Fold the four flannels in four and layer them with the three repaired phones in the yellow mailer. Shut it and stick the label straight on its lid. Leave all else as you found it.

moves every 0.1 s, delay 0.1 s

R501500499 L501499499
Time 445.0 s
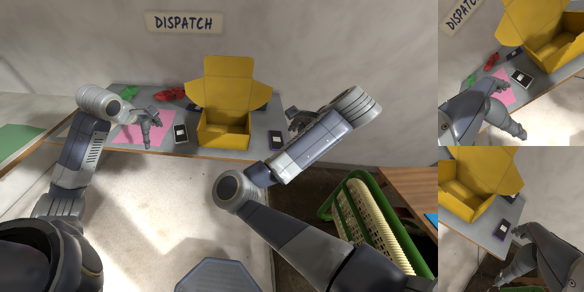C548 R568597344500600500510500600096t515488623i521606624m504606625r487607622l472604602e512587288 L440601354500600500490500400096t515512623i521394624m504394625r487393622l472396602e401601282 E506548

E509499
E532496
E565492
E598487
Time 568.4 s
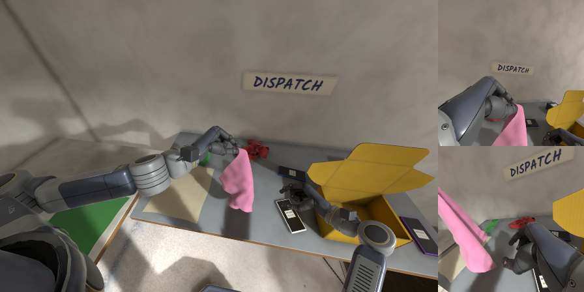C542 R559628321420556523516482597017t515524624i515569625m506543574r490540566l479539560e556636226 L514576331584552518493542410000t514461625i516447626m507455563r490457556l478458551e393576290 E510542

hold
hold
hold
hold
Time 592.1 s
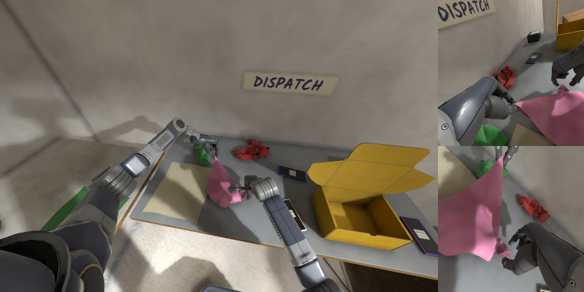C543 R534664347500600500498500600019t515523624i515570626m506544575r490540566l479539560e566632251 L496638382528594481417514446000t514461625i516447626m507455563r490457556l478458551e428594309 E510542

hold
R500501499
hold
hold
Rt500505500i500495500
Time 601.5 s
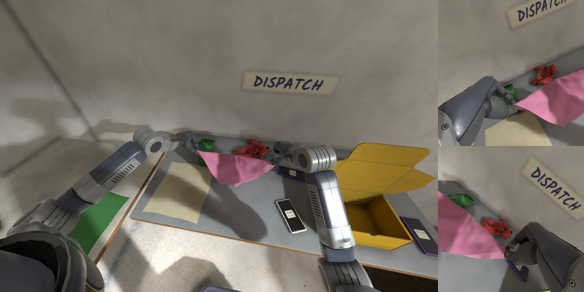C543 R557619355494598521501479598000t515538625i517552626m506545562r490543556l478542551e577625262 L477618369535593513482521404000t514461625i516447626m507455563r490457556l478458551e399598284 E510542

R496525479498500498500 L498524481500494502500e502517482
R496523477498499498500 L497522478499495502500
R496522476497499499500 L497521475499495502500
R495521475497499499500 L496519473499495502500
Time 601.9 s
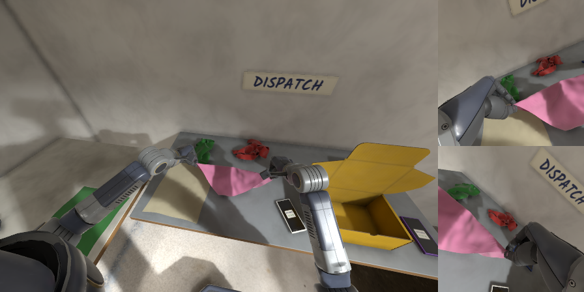C543 R555631346497598519500481598000t515538625i517552626m506545562r490543556l478542551e572632250 L475629361531594516490520403000t514461625i516447626m507455563r490457556l478458551e400607275 E510542

R495521475498499498500 L496518473499495502500
R495522475498499498500 L496518473498495503500e505513475
R495523476497498499500 L497518473498495502500e504511476
R495523478497497500500 L497517474498495502500e505511475
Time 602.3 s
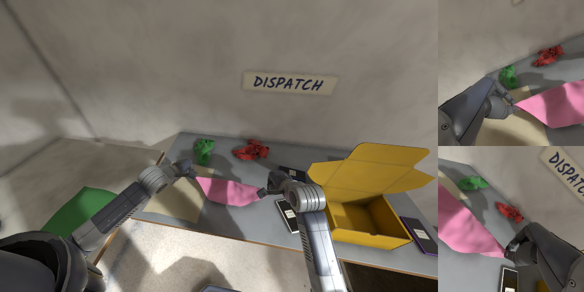C542 R553641336499599515498485599000t515539625i518552626m506545562r490543556l478542551e565635237 L473638350527595516497518402000t514461625i516447626m507455563r490457556l478458551e403615263 E510542

R496523478498497500500 L497516474498495502500e505509475
R495522479498497500500 L497515475499495502500
R495521481498497500500 L496514476499495502500
R496518483499497500500 L497511478498496502500e495496488
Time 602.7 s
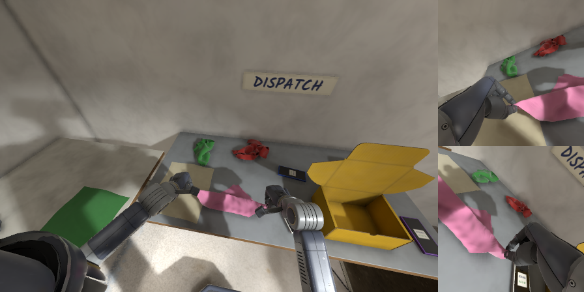C542 R550652325499599511493489599000t515539625i518552626m506545562r490543556l478542551e554636222 L472646337523596517505516401000t514461625i516447626m507455563r490457556l478458551e405619248 E510542

R496516485499498500500 L498509481498497502500e489490497
R497512489499498500500 L498508485499497502500e489491500
R498508492 L499505489e492493500
R499504495 L500502494e496496501
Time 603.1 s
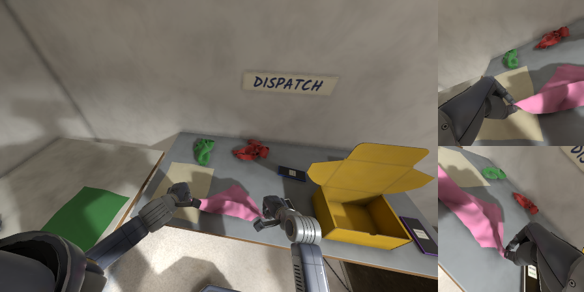C542 R549659320499600509490491599000t515539625i518552626m506545562r490543556l478542551e549635216 L471650330520597516510515402000t514461625i516447626m507455563r490457556l478458551e401616247 E510542

hold
R501500499
hold
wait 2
L499500499
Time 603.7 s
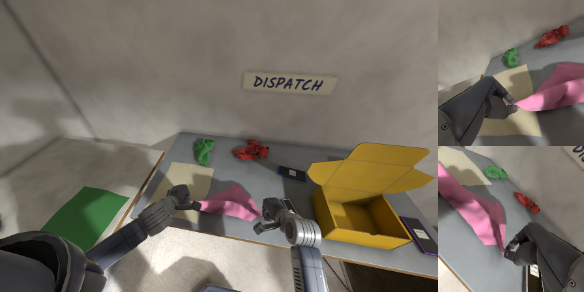C542 R549660319499600509490491599000t515539625i518552626m506545562r490543556l478542551e549635215 L470651329520597516510514402000t514461625i516447626m507455563r490457556l478458551e400615247 E510542

hold
hold
hold
L499499499t502488496i502512496m500500501r500500501l500500501e497497503
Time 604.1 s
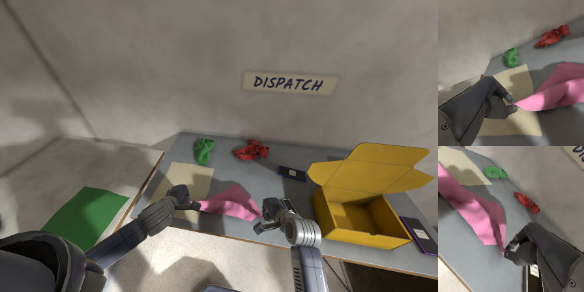C542 R549660319499600509490491599000t515539625i518552626m506545562r490543556l478542551e549635215 L470651329520597516510514401000t514461625i516447626m507455563r490457556l478458551e400615247 E510542

L498498499t502498498i501501499m500501505r500500503l501501503e494493506
L498498500t501509499i499489500m500501509r500502507l501502507e493492507
L498498500t501512499i498483500m500499508r500502508l500502505e494493506
L497499499t501513499i498482499m500500506r500502506l500501503e496495503
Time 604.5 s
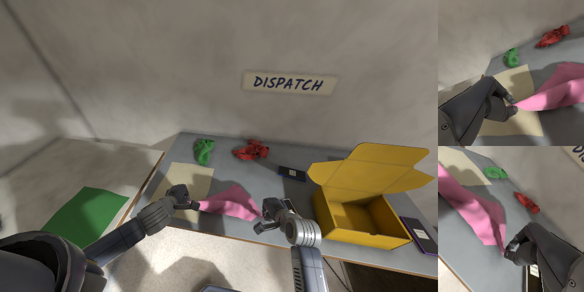C542 R549660319499600509490491599000t515539625i518552626m506545562r490543556l478542551e549635215 L469650330519597516510514402004t515467624i516441626m507456570r490459562l478460556e397612250 E510542

L498498499t500508500i499490499m500501504l500500502e498497501
Lt500503500i500497500r500500502e500498501
hold
Li500501500r500500501l501500501
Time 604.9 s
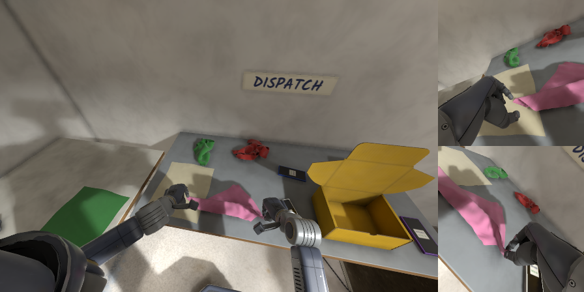C542 R549660319499600509490491599000t515539625i518552626m506545562r490543556l478542551e549635215 L468650330520597516510514401016t515475624i515431626m507457574r490459566l478460558e396611250 E510542

Ll501500501
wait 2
L502497502499502501500
L505495505498504502500
L508493508498506504500
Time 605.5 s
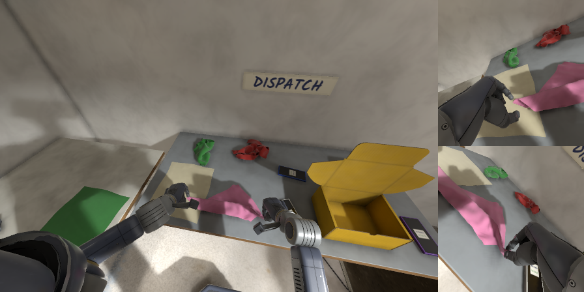C542 R549660319499600509490491599000t515539625i518552626m506545562r490543556l478542551e549635216 L469649331519597514507513401016t515475624i515432625m507457574r490460566l479461559e396611253 E510542

L511491511498508505500
L515490514497510505500
L517491515496511505500
L519494516497512505500
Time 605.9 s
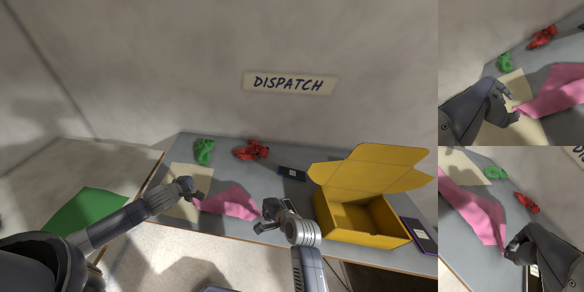C542 R549660319499600509490491599000t515539625i518552626m506545562r490543556l478542551e549635215 L474646336513599508494509401016t515475624i515432625m507457574r490460566l479461559e397609264 E510542

L522496516498512505500
L525498515499511504500
L528500515500511503500e515491534
L531502516500511502500e518491533
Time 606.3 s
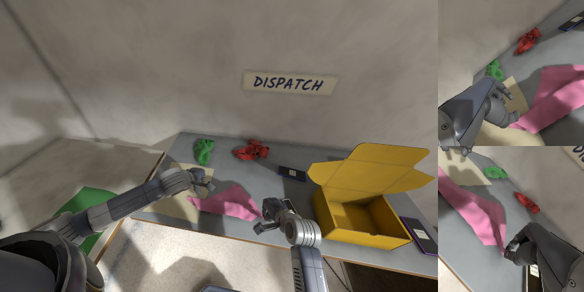C542 R549660319499600509490491599000t515539625i518552626m506545562r490543556l478542551e549635215 L485645344507600502473504404016t515475624i515432625m507457574r490460566l479461559e403604284 E510542

L534503516500510502500e522492532
L535504516500510502500e524492530
L536505515500511502500e526492528
L535506514500511502500e527492526
